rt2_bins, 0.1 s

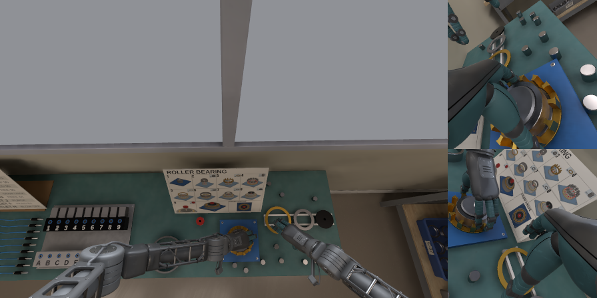R 176 -248 140, 0 1 -100, 70 72 1, 96, tips 15 -12 123, 21 106 124, 4 106 125, -13 107 122. L 150 -67 38, 0 1 -100, -20 98 1, 96, tips 15 17 121, 21 -103 124, 4 -119 118, -13 -108 121. Base. Head 0 69. Camera 216 1 1030, 36 0 -93, 0 -100 0

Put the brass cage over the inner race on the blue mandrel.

0 128 128 128 128 128 128 0 128 128 128 128 128 128 128 128 128 128 128 128 128 128 128 128 128 128 0 128 132 127 128 128 128 128 127 128 128 128 128 128 128 128 128 128
